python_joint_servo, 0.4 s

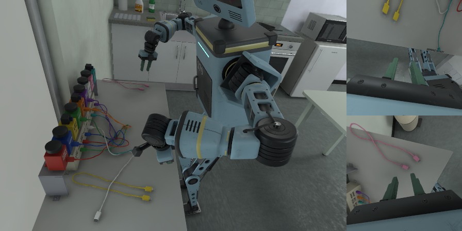R joints 81 87 -84 129 -106 70 -67, 344 -392 152, 17 4 -98, -91 -37 -17, 34. L joints 123 80 -122 111 -67 87 -154, 316 392 199, -32 -28 -91, 4 -96 29, 34. Torso joints 496. Base. Camera 465 895 798, -21 -76 -62, -98 17 13
right.servo_j([1.410, 1.514, -1.459, 2.245, -1.854, 1.221, -1.176])
right.gripper.move(0.034)
left.servo_j([2.148, 1.394, -2.121, 1.933, -1.168, 1.511, -2.680])
left.gripper.move(0.034)
torso.move(0.496)
base.move(0.000, 0.000, 0.000)

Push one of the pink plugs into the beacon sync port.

right.servo_j([1.438, 1.360, -1.538, 2.224, -2.035, 1.428, -0.588])
